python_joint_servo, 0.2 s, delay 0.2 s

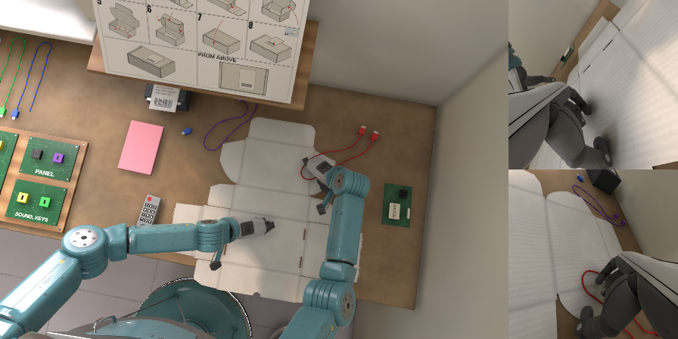R joints 45 28 -21 51 56 -65 -49, 571 -345 19, -12 -10 -99, 75 64 -15, 27, tips 16 18 106, 16 76 108, 6 43 74. L joints 55 -8 -92 63 31 -41 11, 418 -179 -1, 21 6 -98, -29 96 -1, 27, tips 16 -17 106, 16 -75 107, 6 -44 74. Torso joints 313. Base. Camera 292 -204 1286, 22 3 -98, 14 -99 0
right.servo_j([0.789, 0.493, -0.369, 0.888, 0.977, -1.136, -0.859])
right.gripper.move(0.027)
right.move_thumb(0.016, 0.018, 0.106)
right.move_index(0.016, 0.076, 0.108)
right.move_middle(0.006, 0.043, 0.074)
left.servo_j([0.959, -0.144, -1.606, 1.107, 0.533, -0.710, 0.185])
left.gripper.move(0.027)
left.move_thumb(0.016, -0.017, 0.106)
left.move_index(0.016, -0.075, 0.107)
left.move_middle(0.006, -0.044, 0.074)
torso.move(0.313)
base.move(0.000, 0.000, 0.000)

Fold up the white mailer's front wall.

right.servo_j([0.788, 0.479, -0.365, 0.823, 0.988, -1.097, -0.911])
right.move_middle(0.006, 0.044, 0.075)
left.servo_j([0.952, -0.154, -1.614, 1.078, 0.533, -0.701, 0.180])
left.gripper.move(0.030)
left.move_thumb(0.016, -0.017, 0.107)
left.move_index(0.015, -0.080, 0.110)
